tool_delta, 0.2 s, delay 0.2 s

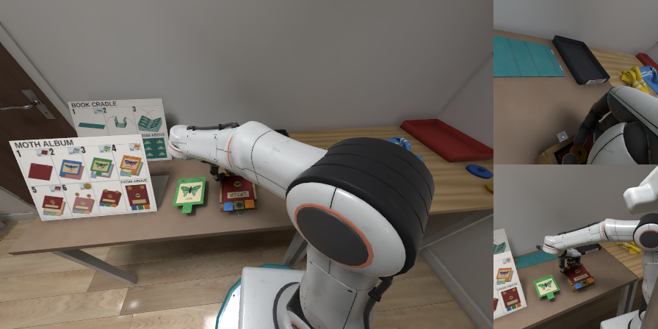R -79 534 469, 0 100 0, 77 0 64, 6, tips 30 46 154, 26 84 155, 9 62 92, -14 59 82, -30 59 75. Base. Camera 593, 0 70 71, 100 0 0

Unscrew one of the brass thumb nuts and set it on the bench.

R497502500499501418494t496507497i501497498m500502498r499501498l500501498 B500500500
